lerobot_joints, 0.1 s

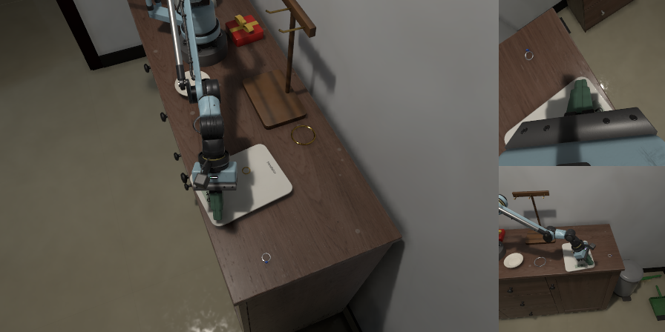R joints -33 53 124 -5 60 -169, 527 319 36, 47 21 -86, 40 -92 -1, 0. Camera 855 573 853, -49 -25 -84, -41 91 -3
{"j1.pos": -32.8, "j2.pos": 53.3, "j3.pos": 124.0, "j4.pos": -5.2, "j5.pos": 59.6, "j6.pos": -169.2, "grip.pos": 0}

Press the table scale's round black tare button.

{"j1.pos": -32.9, "j2.pos": 53.0, "j3.pos": 123.8, "j4.pos": -5.3, "j5.pos": 59.4, "j6.pos": -169.0, "grip.pos": 0}
